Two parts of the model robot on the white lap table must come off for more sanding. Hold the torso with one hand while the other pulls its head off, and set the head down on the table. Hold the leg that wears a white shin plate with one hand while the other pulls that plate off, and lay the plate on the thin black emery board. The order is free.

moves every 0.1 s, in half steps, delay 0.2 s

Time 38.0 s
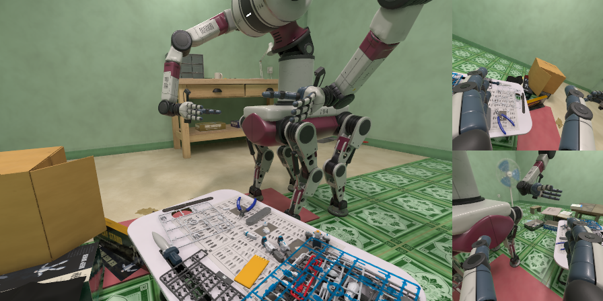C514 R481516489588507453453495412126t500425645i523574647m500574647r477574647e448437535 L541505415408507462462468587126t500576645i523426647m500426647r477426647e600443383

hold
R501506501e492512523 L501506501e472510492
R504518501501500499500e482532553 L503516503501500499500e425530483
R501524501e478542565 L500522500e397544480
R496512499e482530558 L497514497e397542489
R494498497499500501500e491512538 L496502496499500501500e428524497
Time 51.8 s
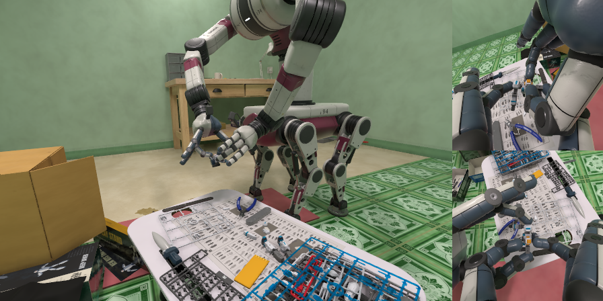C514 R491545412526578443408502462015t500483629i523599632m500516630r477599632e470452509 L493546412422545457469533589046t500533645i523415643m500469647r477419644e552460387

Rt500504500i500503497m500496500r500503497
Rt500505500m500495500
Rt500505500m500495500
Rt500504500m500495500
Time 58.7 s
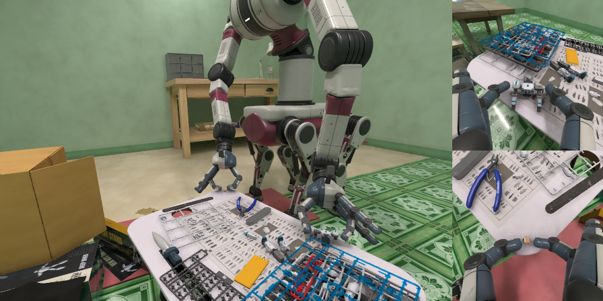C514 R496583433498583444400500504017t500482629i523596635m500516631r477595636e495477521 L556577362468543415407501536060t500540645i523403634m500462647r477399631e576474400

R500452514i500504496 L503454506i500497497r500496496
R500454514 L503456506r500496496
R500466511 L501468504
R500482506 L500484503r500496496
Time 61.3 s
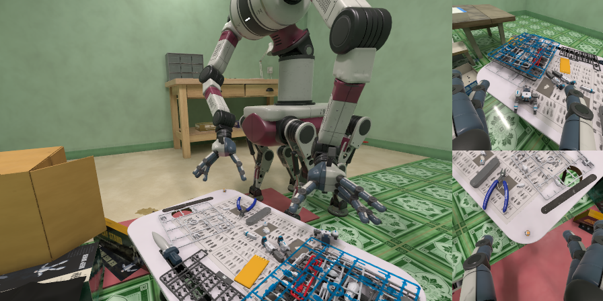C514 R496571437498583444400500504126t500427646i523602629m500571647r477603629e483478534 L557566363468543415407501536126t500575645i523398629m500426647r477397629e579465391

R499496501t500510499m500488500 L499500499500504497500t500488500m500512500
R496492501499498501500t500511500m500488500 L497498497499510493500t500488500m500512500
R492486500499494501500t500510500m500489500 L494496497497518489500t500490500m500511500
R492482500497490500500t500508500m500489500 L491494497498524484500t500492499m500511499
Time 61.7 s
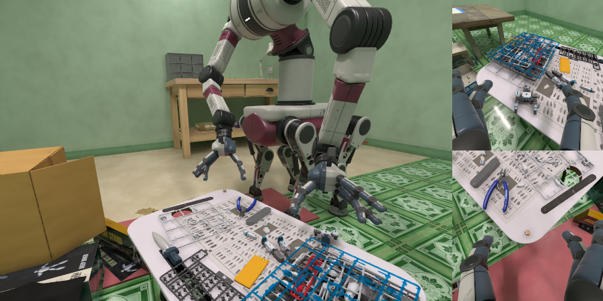C514 R496570437498583444400500503115t500432645i523602629m500564647r477603629e483478534 L557566363467543416407503538116t500568646i523398629m500435647r477397629e579465390

R489478500496488501500t500506500m500488500 L490494493498528482500t500494500m500511500
R487476502496488501500t500506499m500489500 L490494493497532480500t500494500m500511500
R489472500494486500500t500507499m500489500 L489494494498532479500t500493499m500512496
R489474500494486500500t500508499m500488500 L489492494498532479500t500492500m500512493e507474479
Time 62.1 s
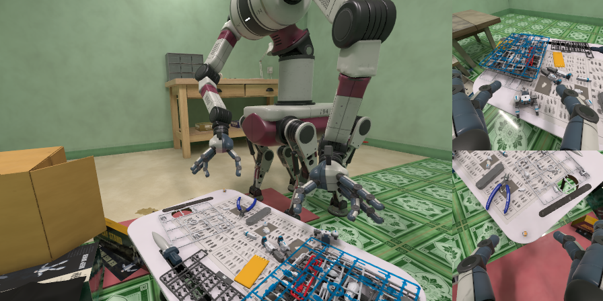C514 R494566437501581442400499496092t500441646i523602629m500551647r477603629e478476535 L554565362457546422417514554093t500559645i523398629m500448647r477397629e579462388

R489474500496488501500t500508500m500488500 L489492494497532480500t500492499m500513486
R489474500496486501500t500509500m500488500 L487494493497532480500t500491499m500512487
R487474502496486499500t500509500m500488500 L487494493498532479500t500491496m500511492
R487474502497486500500t500510500m500488500e470476505 L487492493497534477500t500490493m500510497
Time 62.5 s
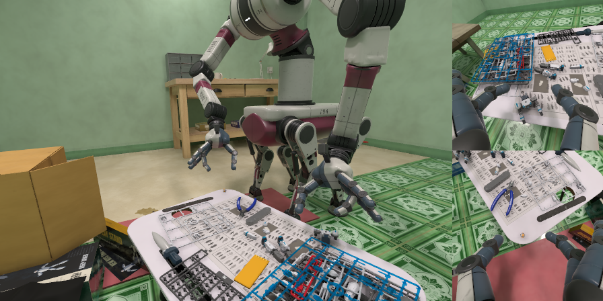C514 R492560437506579439401497487070t500449645i523602629m500537647r477603629e471471537 L552564361448552432435527571068t500551645i523398629m500465636r477397629e579457384

R489472500496488501500t500509500m500488500e472478503 L489492494498534479500t500491489m500511499
R487474502496488501500t500511500m500494500e470472499 L489492494498532479500t500487487m500507500
R487474502494486500500t500512500m500496500e470468496 L487494493497532480500t500489491m500505500
R489474500494486500500t500512500 L486494495497532480500t500492495m500504500
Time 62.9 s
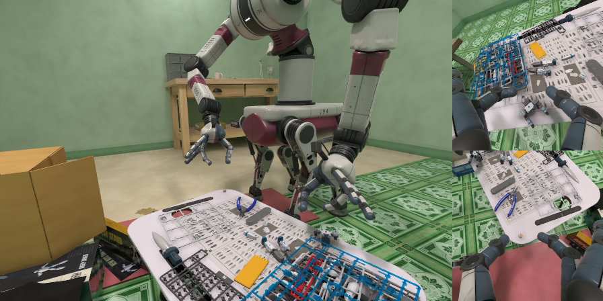C514 R489555437511577438403496478045t500460645i523602629m500523647r477603629e464466537 L549563360442559445459537583042t500538636i523398629m500478631r477397629e579451379

R492474500497486500500t500512500m500498500 L487494493498532479500t500494499
R489474500497488500500t500502499m500496499 L486496495498532479500t500495500
R489474500496488501500t500504498i500498502m500492497r500498501 L487496493498532479500t500492500
R490474502494486500500t500505500i500500501m500501500r500500499 L487498493498532479500t500494500m500501500
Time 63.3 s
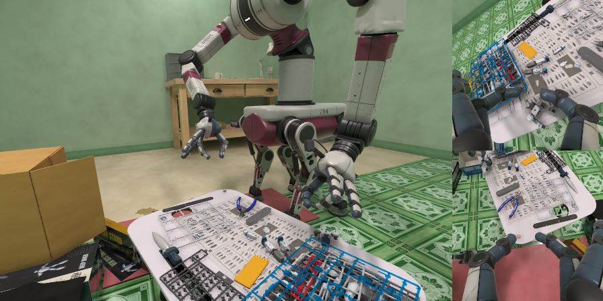C514 R487549437517575437405495468030t500473645i523602629m500520647r477603629e458459536 L546561359440567457486543589027t500527629i523398629m500483631r477397629e578444375

R487474502494486500500t500505499i500499501m500497499r500500499 L487498493498532479500t500495500
R486474500496486501500t500507499i500495504m500492498r500499500 L486500495497532477500t500496500
R489474500497486500500t500500501i500501499m500502501r500504496 L486500495497532477500t500500499i500500501m500503499r500501501
R489472500497488500500t500501501i500502498m500506502r500504496 L486502495498532479500t500498500m500500501r500500501
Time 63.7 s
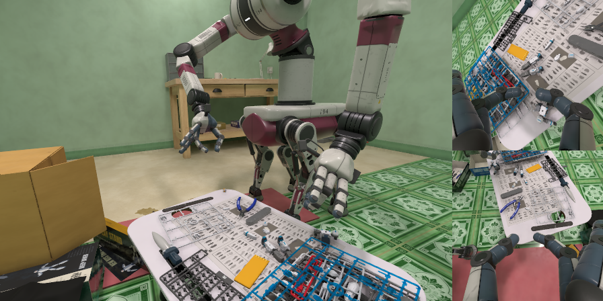C514 R485543438523573435409492460022t500477644i523601630m500516645r477598633e453451534 L543561358442576470514545588020t500521629i523398629m500483631r477397629e577438373

R489474500496488501500m500507502r500505496 L486502495498532479500t500499499m500502499e494484492
R489474500496486501500 L484504493497532480500t500498500m500499500
R489474500496486501500 L484504493497532480500i500499499
R489472500494486500500r500503497 L484504493498532479500i500498498r500498498
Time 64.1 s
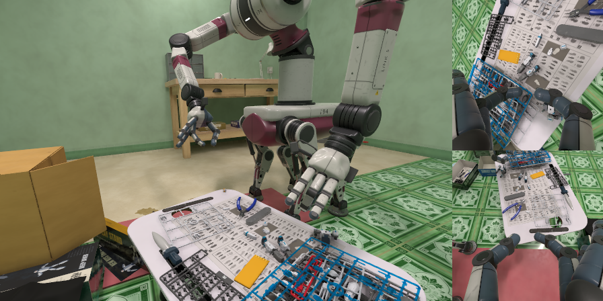C514 R482538438528571436413490452023t500478645i523602629m500519647r477598633e449442530 L541562357449584481541543580017t500519629i523399630m500485630r477398630e575434371

R489474500494486500500r500502498 L486504495497532477500
R487474499497488500500r500502498 L484506493497532477500
R489474500497488500500r500504497 L484508496498532479500
R487474502496486501500 L484506496498532479500
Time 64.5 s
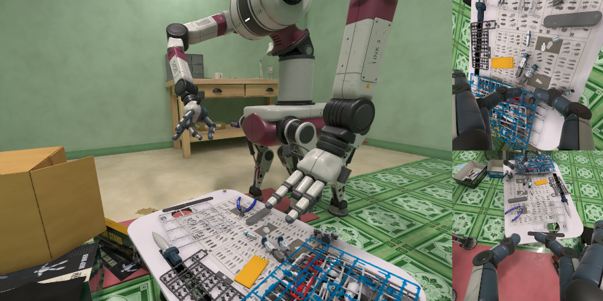C514 R480532438534569436418488443023t500478645i523602629m500520647r477600632e447433526 L538563356459591490565536566017t500519629i523399631m500484630r477399631e571432370

R489474500496486501500r500502498e503460477 L484506496497532477500
R489474500496488501500e504462479 L484506496497530477500
R489474500496488501500e503466483 L484506496497530480500
R489474500496486501500e501470487 L483506495496532479500
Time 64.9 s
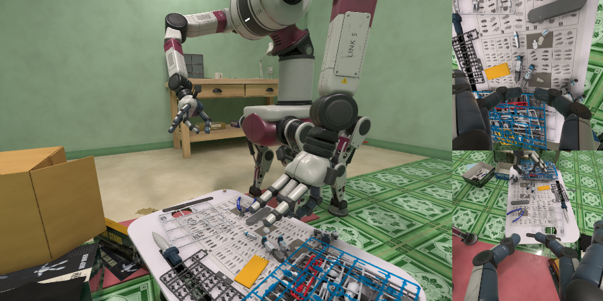C514 R477526438539568438424485436023t500478645i523602629m500520647r477603629e446424522 L535565356473596497584526548017t500518629i523399631m500484630r477399631e563431370

R489476500497486500500 L486506495497530477500
R489478500497488500500 L484504493497528480500
R492482500497492500500 L487504496498522484500
R494488500497494500500 L493504499498514490500
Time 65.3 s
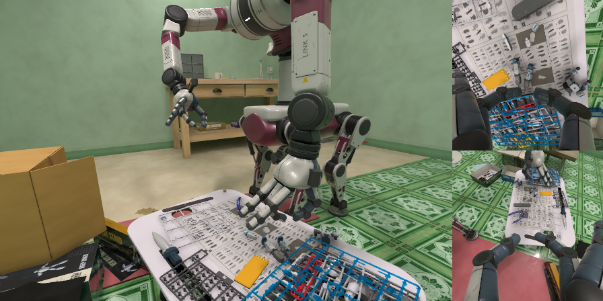C514 R475521438544566440431483430023t500478645i523602629m500520647r477603629e447417519 L532566354487599499595513527017t500518629i523399631m500484630r477399631e542431374

L497502500499508493500
hold
L499500501500500500500
hold
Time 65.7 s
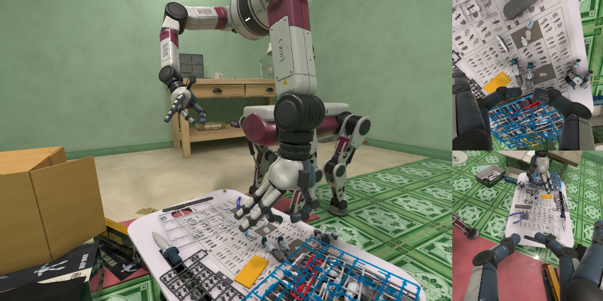C514 R474519438547565440433482428023t500478645i523602629m500520647r477603629e447415518 L531567354493600499598507517017t500518629i523399631m500484630r477399631e532433379

hold
L500512500
L501528501
L501544501500502500500
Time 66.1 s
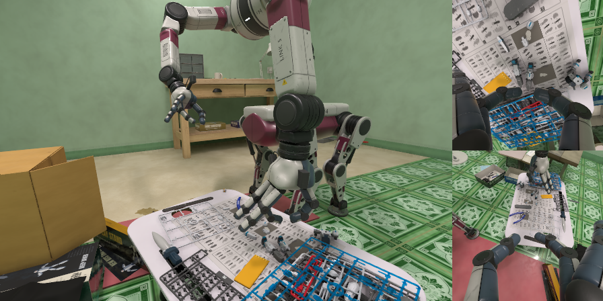C514 R474519438547565440433482428023t500478645i523602629m500520647r477603629e447415518 L530567354493600499598507518017t500518629i523399631m500484630r477399631e532433379

L500552500
L499548501
L500538500
L500526500
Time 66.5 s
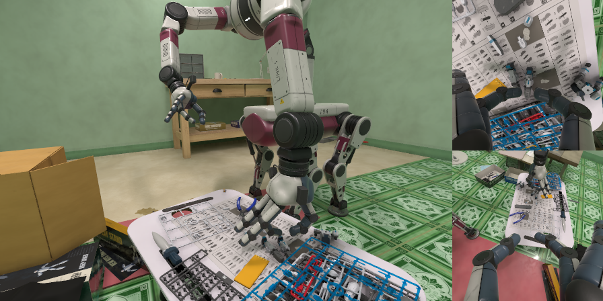C514 R474519438547565440433482428023t500478645i523602629m500520647r477603629e447415518 L531576354493600500598506517017t500518629i523399631m500484630r477399631e531443384

L500518500
L501510499
hold
hold
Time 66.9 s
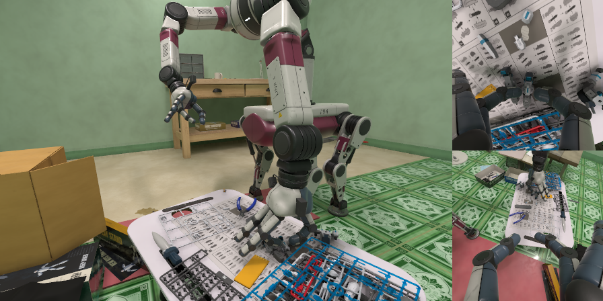C514 R474519438547565440433482428023t500478645i523602629m500520647r477603629e447415518 L531581354493600499598507517017t500518629i523399631m500484630r477399631e533451388

hold
Lt500495500i500498498m500505500r500498498
hold
Lt500495500m500505500
Lt500496500m500505500r500498498
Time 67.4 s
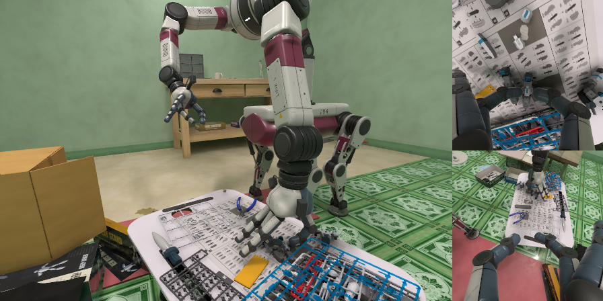C514 R474519438547565440433482428023t500478645i523602629m500520647r477603629e447415518 L531581354493600499598507517013t500517629i523399631m500486630r477399631e533451389

Lt500497500m500505500
Lt500501500m500501500
Lt500499499i500498498m500503498r500498498
L500502500t500497497i500501501m500506496r500501501
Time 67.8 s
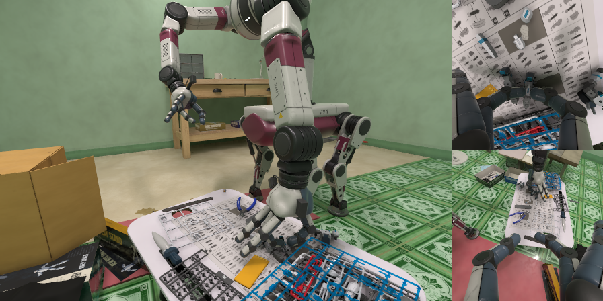C514 R474519438547565440433481428023t500478645i523602629m500520647r477603629e447415518 L531581354493600499598507517006t500513630i523400631m500490631r477400631e533451389

Lt500496497i500505504m500508495r500505504
Li500507505r500507505
Lt500495497i500507505r500507505
Li500507505r500507505
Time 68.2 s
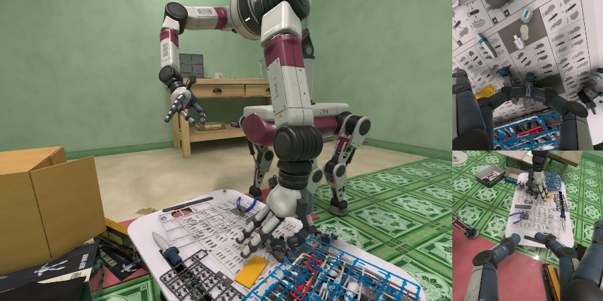C514 R474519438547565440433482428023t500478645i523602629m500520647r477603629e447415518 L531581354493600499598507517006t500513629i523403634m500490631r477403634e533451389

Lt500495498i500507504m500508496r500507504
Li500507504r500507504
hold
L500496503i500506503r500506503
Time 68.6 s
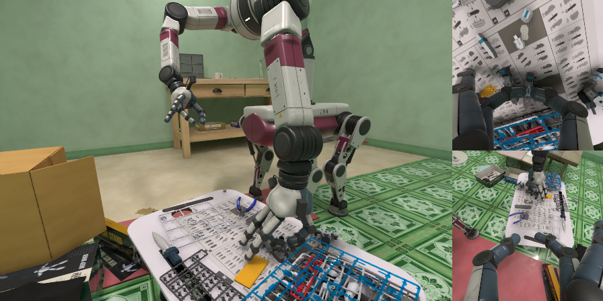C514 R474519438547565440433482428023t500478645i523602629m500520647r477603629e447415518 L531581354493600499598507517005t500513629i523413640m500490630r477413641e533451389

L499488510e498474482
R501502499 L496472516499502501500i500505503m500509495r500505502e498450467
R503502497 L493450518499506501500i500504502r500504502e502428458
L493444521497514503500e521422453
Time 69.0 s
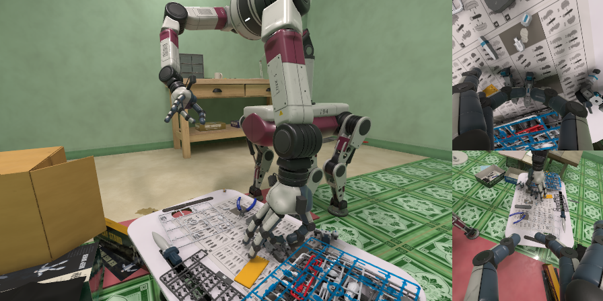C514 R474519438547565440433482428023t500478645i523602629m500520647r477603629e447415518 L531580356493600499598507517005t500513629i523419644m500490631r477419644e533449387

R501502499 L490456524496524504500e550440451
R503506497 L489470526494532506500
L485472524494536506500
R503502497 L482470521493536507500
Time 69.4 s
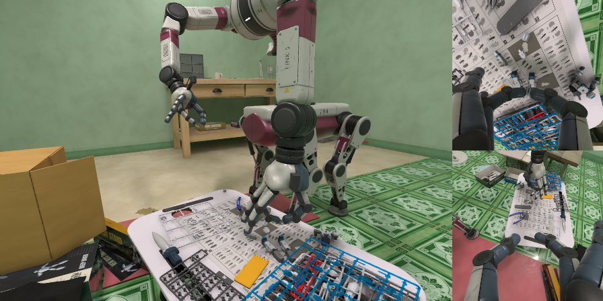C514 R475519437547565440433482428023t500478645i523602629m500520647r477603629e447416517 L529570360490599497599510503005t500513629i523422645m500491631r477422645e538435377

R503504497 L482472521492536509500
R504506496 L485476521492536509500
R504504496 L483478523493536507500
R506506494 L483482528493536507500
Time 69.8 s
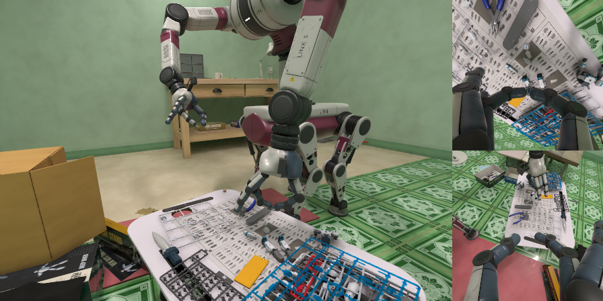C514 R475520437547565440433482428023t500478645i523602629m500520647r477603629e447417517 L525564365484599494596514476004t500513629i523422645m500491631r477422645e556430370

R504506493 L483486528494536509500
R504506493 L483488528493536510500
R504506493 L482488530492536509500
R506508494 L482488530492534509500e527506501
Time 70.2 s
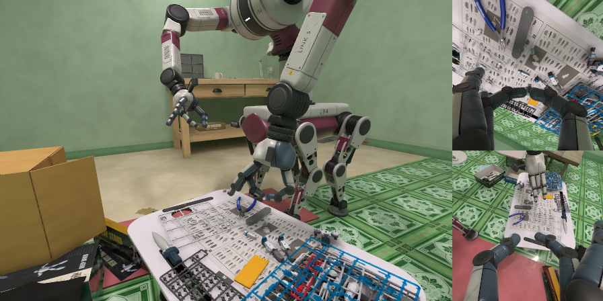C514 R476521435547565440433482428023t500478645i523602629m500520647r477603629e448418516 L521560370477597494585517451004t500513629i523422645m500491631r477422645e563429369

R506508494 L483490531493534507500e527508501
R507510493 L485490530493536507500e523508503
R507510490 L483488528493536507500e520506503
R507508490 L482488530492536509500e517506503
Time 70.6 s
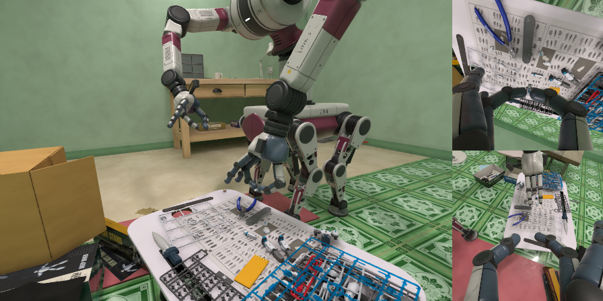C514 R477523434547565440433482428023t500478645i523602629m500520647r477603629e449420515 L517557377470595495568518429004t500513629i523422645m500491631r477422645e568431369

R508510491 L482490530492536509500e513506501
R507510493 L483490528493536507500e511506503
R506508491 L483488528493536507500e511504503
R506508491 L482488530492534509500e511506503
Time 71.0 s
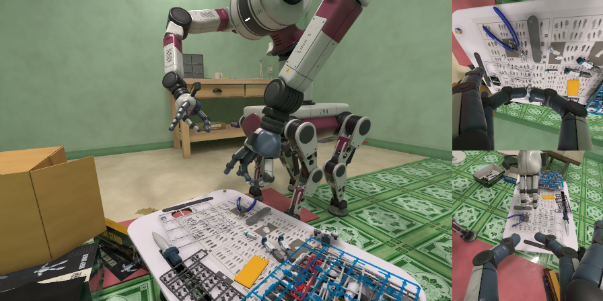C514 R479525432547565440433482428023t500478645i523602629m500520647r477603629e451422513 L513555383464593499546516413004t500513629i523422645m500491631r477422645e571432370

R508510491 L482490530492534509500e510508501
R507510493 L482490530493536507500e507506501
R504508493 L482488530493536507500e504504501
R504506493 L482488530493536507500e499502501
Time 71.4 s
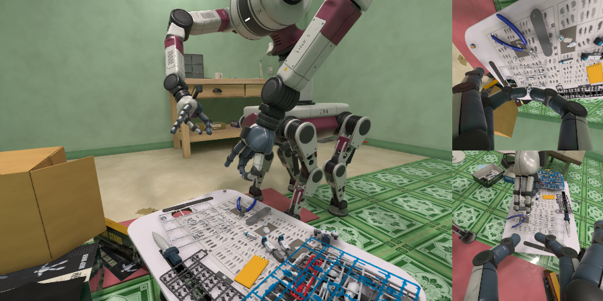C514 R480527430547565440433482428023t500478645i523602629m500520647r477603629e453424511 L510553390459591503521513403004t500513629i523422645m500491631r477422645e574433370

R506508494 L482490530493536507500e494500500
R506506494 L482490530492536509500e492500500
R504506496 L483488528492536509500e490500499
R504506496 L482488527493536507500e490498499
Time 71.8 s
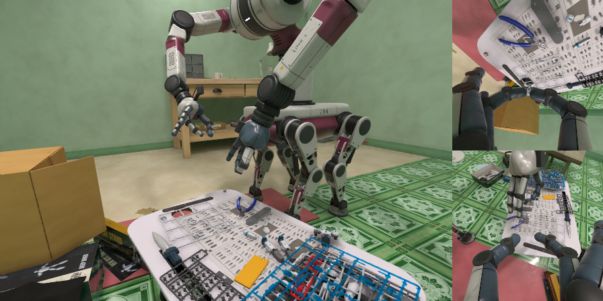C514 R481529429547565440433482428023t500478645i523602629m500520647r477603629e454426510 L506550396456589509494507400004t500513629i523422645m500491631r477422645e573434371

R504506496 L482490530493534507500e489500500
R503504494 L481488529493534507500e486498500
R503504497 L483488528493536507500e484498499
R503504497 L482490530493536507500e480496497
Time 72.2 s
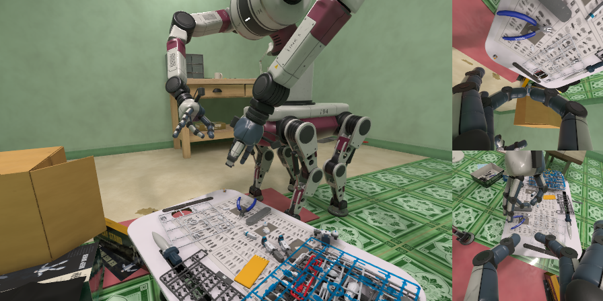C514 R482530428547565440433482428023t500478645i523602629m500520647r477603629e455427509 L502548403454588516468500405004t500513629i523422645m500491631r477422645e571433370

L482490530492536509500e476496499
R500500497 L482488527492534506500e476494499
R501502499 L483488526492532506500e476494499
R503504497 L486492523494528506500e476494499
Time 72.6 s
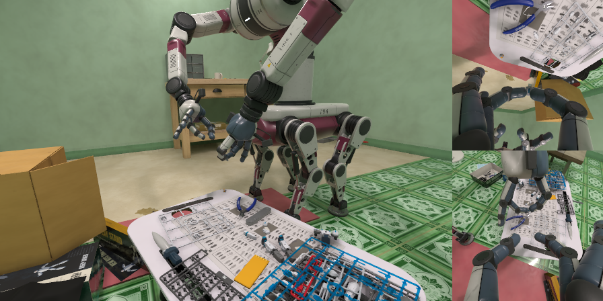C514 R483530427547565440433482428023t500478645i523602629m500520647r477603629e456428509 L498545409455586523444493417004t500513629i523422645m500491631r477422645e567433370

L490494516496520504500e483496500
R501500499 L494496509499512501500e490498502
L496498504e494500500
Le497500500
